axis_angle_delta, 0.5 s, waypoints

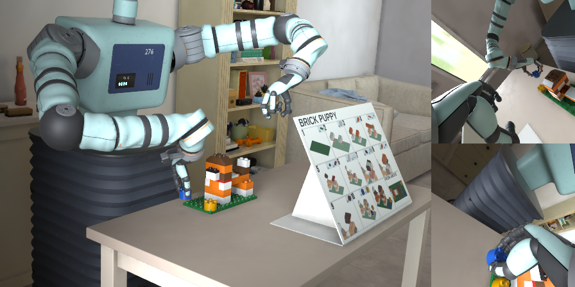R 349 -57 57, 9 15 -98, -89 46 0, 24, tips 13 19 104, 18 56 105, 3 56 105. L 498 101 241, 0 0 -100, 9 100 0, 28, tips 13 -12 91, 13 -67 92, 5 -37 62. Base. Camera 1218 -1028 467, -61 76 -22, 77 63 5

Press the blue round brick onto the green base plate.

right position: -3.0 5.0 -1.6; rotation: -0.02 0.02 1.00 24.5; gripper: 0.9; thumb: 0.2 2.5 -0.8; index: -0.2 -1.5 -0.5; middle: 0.1 -1.1 -0.4
left position: 0.0 0.1 0.0; gripper: 2.8; thumb: 0.0 -0.1 0.0; index: 0.0 0.0 0.0; middle: 0.0 0.0 0.0
base: 0.0 0.0 0.0
